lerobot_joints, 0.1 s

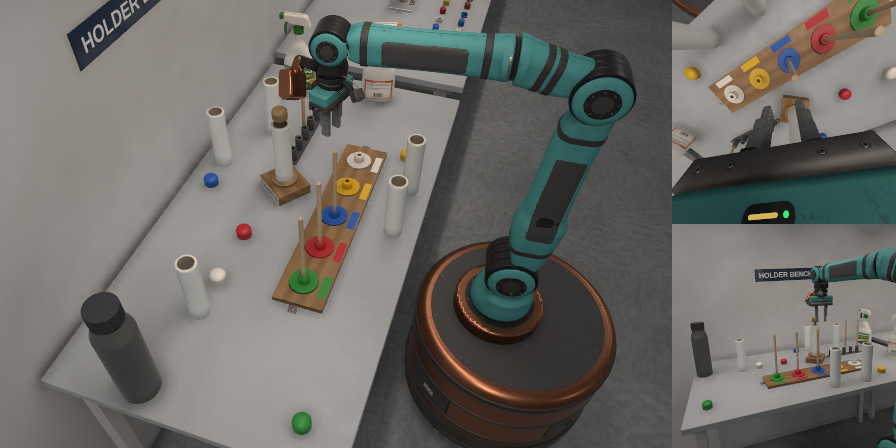R joints -2 -8 100 0 88 23, 574 18 289, 0 0 -100, 35 94 0, 31. Base. Camera 304 1065 1145, 16 -65 -74, -97 -25 1
{"j1.pos": -1.9, "j2.pos": -8.0, "j3.pos": 99.7, "j4.pos": 0.1, "j5.pos": 88.1, "j6.pos": 22.5, "grip.pos": 28, "forward.pos": 0.0, "left.pos": 0.0, "turn_left.pos": 0.0}

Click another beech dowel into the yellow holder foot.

{"j1.pos": 4.0, "j2.pos": -4.7, "j3.pos": 95.1, "j4.pos": 0.0, "j5.pos": 89.5, "j6.pos": 16.6, "grip.pos": 28, "forward.pos": 0.0, "left.pos": -0.1, "turn_left.pos": 0.0}
